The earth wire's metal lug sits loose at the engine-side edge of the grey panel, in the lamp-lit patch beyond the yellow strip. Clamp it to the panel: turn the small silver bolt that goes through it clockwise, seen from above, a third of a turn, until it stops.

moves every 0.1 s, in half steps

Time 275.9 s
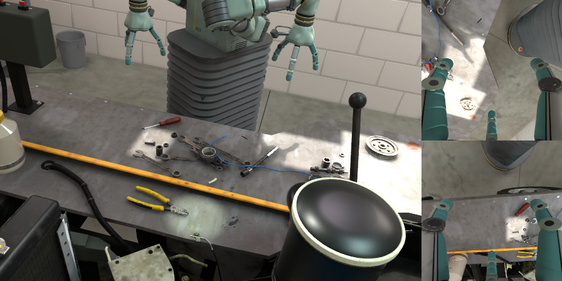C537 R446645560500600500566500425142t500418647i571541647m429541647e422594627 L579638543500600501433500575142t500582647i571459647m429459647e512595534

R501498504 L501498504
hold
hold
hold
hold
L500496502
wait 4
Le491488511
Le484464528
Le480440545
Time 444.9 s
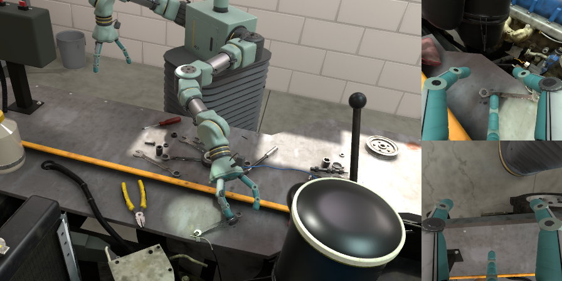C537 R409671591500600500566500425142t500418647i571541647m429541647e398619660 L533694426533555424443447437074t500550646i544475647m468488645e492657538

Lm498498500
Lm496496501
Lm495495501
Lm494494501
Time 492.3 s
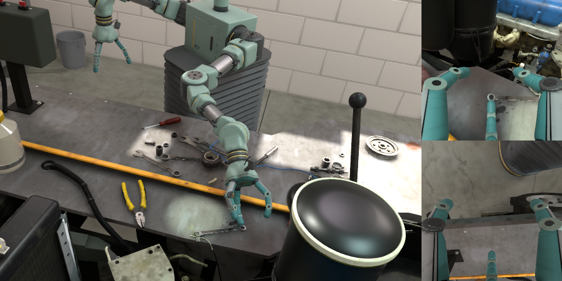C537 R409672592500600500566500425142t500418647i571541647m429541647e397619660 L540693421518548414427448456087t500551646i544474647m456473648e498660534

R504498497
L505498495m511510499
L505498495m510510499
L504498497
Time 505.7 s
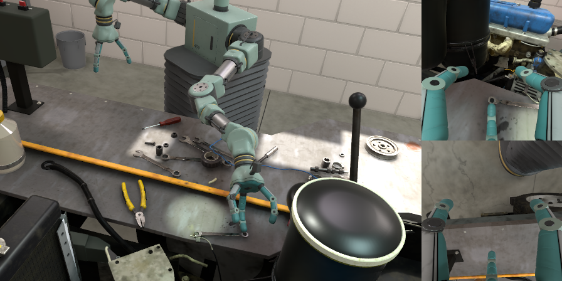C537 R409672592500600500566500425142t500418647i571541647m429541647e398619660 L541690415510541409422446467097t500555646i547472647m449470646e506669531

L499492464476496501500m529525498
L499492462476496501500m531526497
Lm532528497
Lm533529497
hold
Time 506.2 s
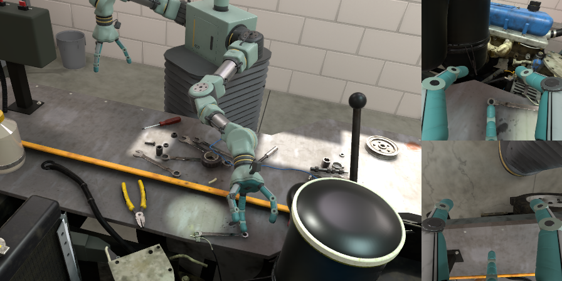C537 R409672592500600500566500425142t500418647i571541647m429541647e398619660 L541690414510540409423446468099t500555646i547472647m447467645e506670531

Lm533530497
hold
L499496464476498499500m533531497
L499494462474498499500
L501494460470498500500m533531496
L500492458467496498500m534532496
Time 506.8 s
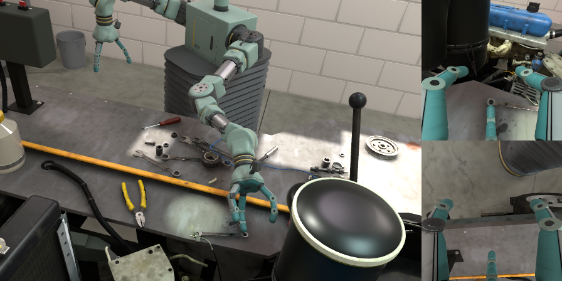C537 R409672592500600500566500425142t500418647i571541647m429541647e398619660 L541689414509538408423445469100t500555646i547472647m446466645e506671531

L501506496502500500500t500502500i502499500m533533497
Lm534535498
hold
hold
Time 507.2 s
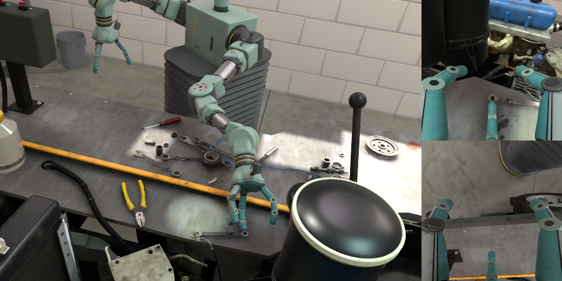C537 R409672591500600500566500425142t500418647i571541647m429541647e398619660 L541691415509545411422448466095t500557646i549472647m454475646e505668531

Lm523524496
R502496502 L498490486m522522496
R502498500 Lm520520497
L498496482m519518497
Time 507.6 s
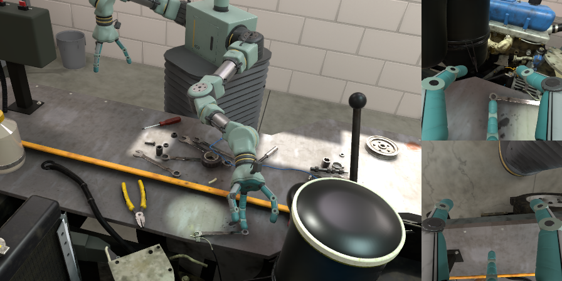C537 R409672592500600500566500425142t500418647i571541647m429541647e398619660 L541691416509543410422447467093t500557646i549472647m456478647e505669531

L497496480486498502500m518517498
L497496476484498502500m517516498
L498496472480498501500m516515499
L498496468480498501500m516515499
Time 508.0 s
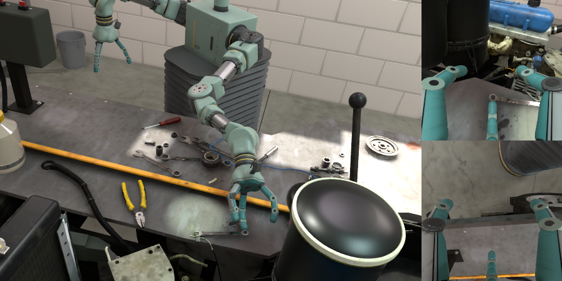C537 R409672592500600500566500425142t500418647i571541647m429541647e398619660 L541690416509541409422447468095t500557646i549472647m453475646e505671531

L498498468480498501500m516516500
hold
Lm519518501
L500502472
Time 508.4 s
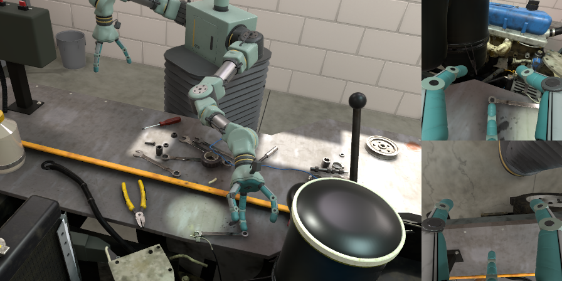C537 R409672592500600500566500425142t500418647i571541647m429541647e398619660 L541690415509539409421446469099t500557646i549472647m449471646e506672531

hold
hold
L498502470482498502500
L498502468478498501500
Lm521519501
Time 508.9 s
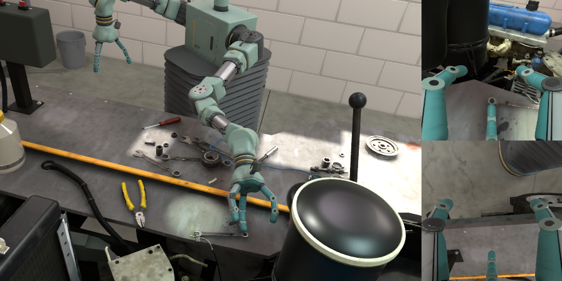C537 R409672592500600500566500425142t500418647i571541647m429541647e398619660 L541690415509539408422446470101t500557646i549472647m447469646e506672531

Lm523521501
Lm525522500
Lm526523500
Lm527523500
Lm527524499
L499496464478496501500m528524499
L500488454472496500500m529525499
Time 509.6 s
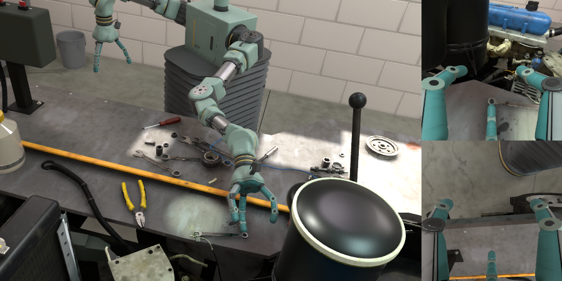C537 R409672592500600500566500425142t500418647i571541647m429541647e398619660 L541690415509539408422446470101t500557646i549472647m446468646e506672531

L499486450468496500500
L500488452m532528499
Lm537532499
L501510494502500500500t500503500i503499500m538534501
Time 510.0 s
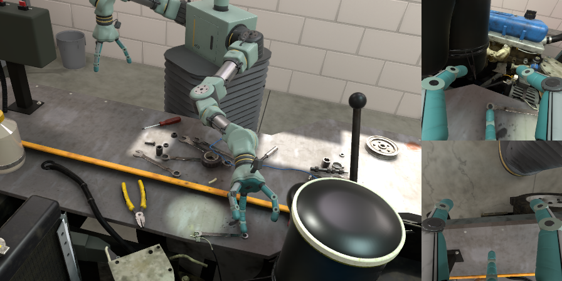C537 R409671592500600500566499425142t500418647i571541647m429541647e398619659 L541687413509535407423443471109t500557646i549472647m438460643e507672531

Lm540536501
Lm537535499
Li501499500m530530496
hold
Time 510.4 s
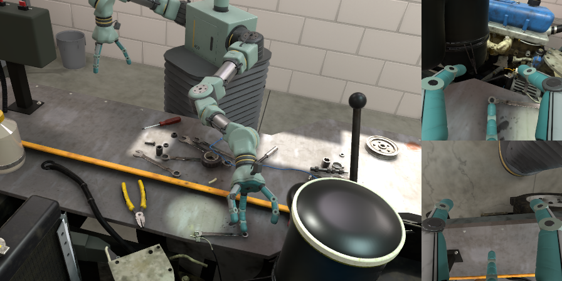C537 R409672591500600500566500425142t500418647i571541647m429541647e398619660 L541690415508542410422447468103t500560646i552471647m449471647e506670531

hold
hold
L498496486490498501500m528525496
L499500492494498503500
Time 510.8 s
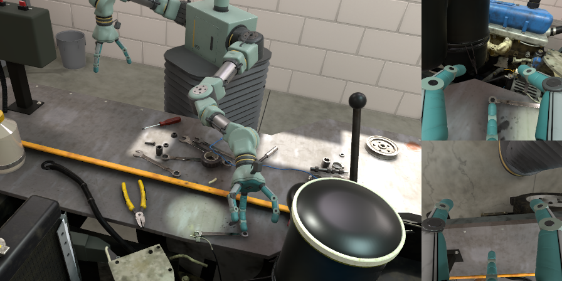C537 R409672591500600500566500425142t500418647i571541647m429541647e398619660 L541690415509541409422446468103t500560646i552470647m449472647e506671531

L499502496498498502500m527524496
L498502498501498504500
L498500498m520518497
L498500498498498502500m514513499
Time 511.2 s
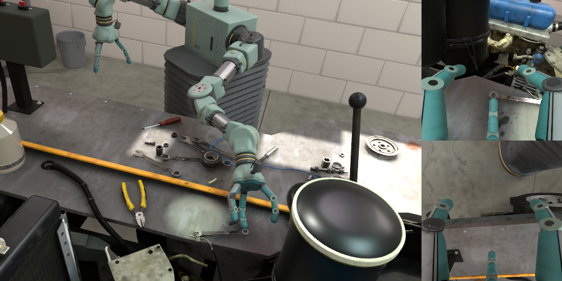C537 R409672591500600500566500425142t500418647i571541647m429541647e398619660 L541691416508545411422447466091t500560646i552470647m462483646e505670531

Lm508509500
L499498496m504506501
Lm501503501
Lm498501501
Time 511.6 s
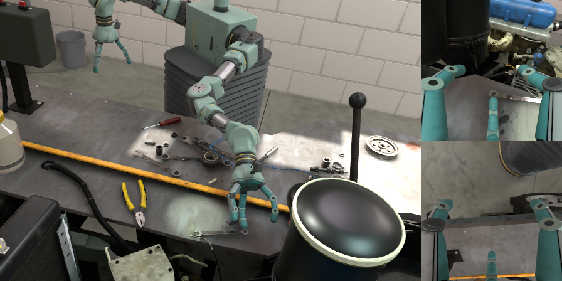C537 R409672591500600500566500425142t500418647i571541647m429541647e398619660 L541691417509546411422447465091t500560646i552470647m462483647e505670531

Lm496499501
Lm495498501
Lm495497501
Lm495496500
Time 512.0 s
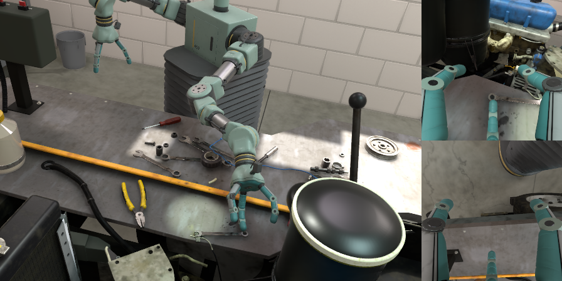C537 R409672591500600500566500425142t500418647i571541647m429541647e398619660 L541692416509545411422447466098t500560646i552470647m454477648e505670531

Lm496496499
Lm497496499
L501498496m497496499
L502500482494500501500m497497499e517498490
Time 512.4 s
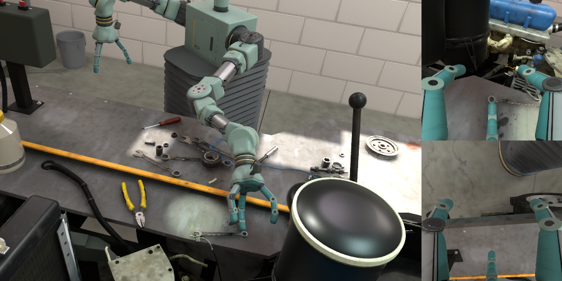C537 R409672591500600500566500425142t500418647i571541647m429541647e398619660 L541692416509544411423446466102t500560646i552470647m450472647e505670531

L501498466488502500500m498497500
L502492453480504499500
L500492439473508497500
L498498426471512498500
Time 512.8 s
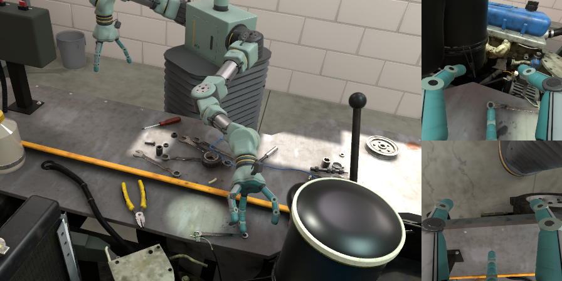C537 R409671593500600499566499425142t500418647i571541647m429541647e397619660 L541688412507539408422445471113t500560646i552470647m437461643e509670529

L498506422471514498500m513510505
L497518430m522516508
L503516490502500500500t500502500i502499500m530522512
R500502488 L499526494505500493500m540533514
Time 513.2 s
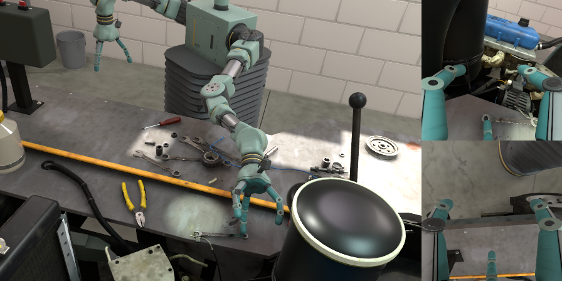C537 R409671593500600499566499425142t500418647i571541647m429541647e398619659 L541682408500534406426437477129t500560646i552470647m420442634e516667526

Lm545538512
Lm540537506
Lm543538504
R504496501 L506502485m544538502
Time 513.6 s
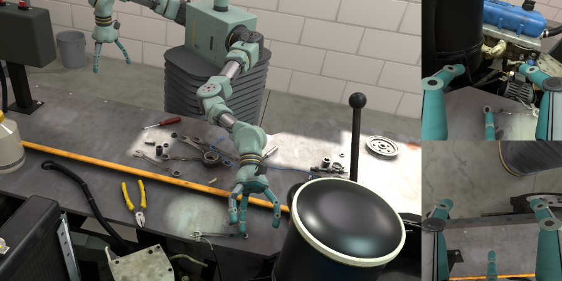C537 R409672592500600500566500425142t500418647i571541647m429541647e397619660 L540687410501545411423443471119t500562647i553469647m433456642e513667526

R506496499 L504498485m545539500
R504498497 Lm544539499
L502496484m545538498
L498494484
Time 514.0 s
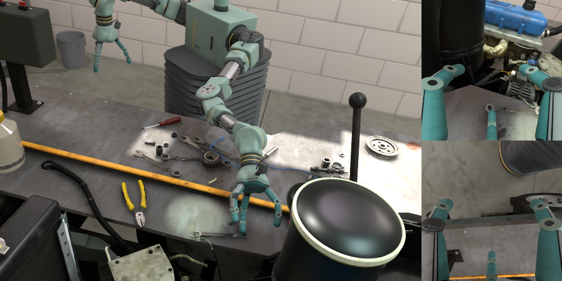C537 R409672592500600500566500425142t500418647i571541647m429541647e397619660 L541687411501544410423444471117t500562647i553469647m434463643e512668527

L498494484
R504498497 L498494486
L498492486e499514504
L498492486
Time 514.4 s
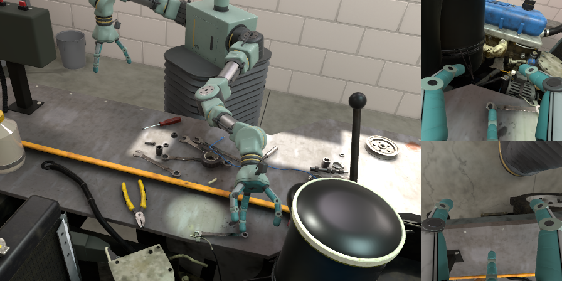C537 R409672592500600500566500425142t500418647i571541647m429541647e397619660 L541687412501543410422444472114t500562647i553469647m436465644e512669528

L498492486m543532497
L498492488484498502500t500507500i507496500m537528501
L499496490490498503500
L499500492494498503500t500506500m535526501
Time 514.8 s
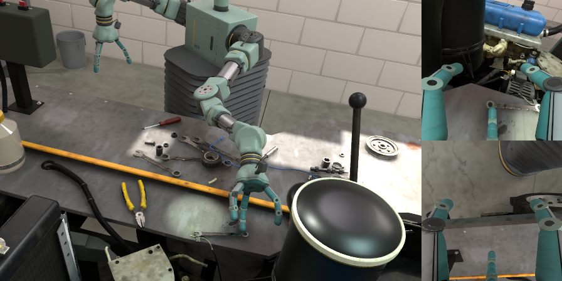C537 R409672592500600500566500425142t500418647i571541647m429541647e397619660 L541688412501543410422443472119t500567647i558467647m440467645e511669528

L499506494498498502500m533525501
L498506498500498502500m531523500
L498504500502498502500m529522500
L500502502500498502500m526519500
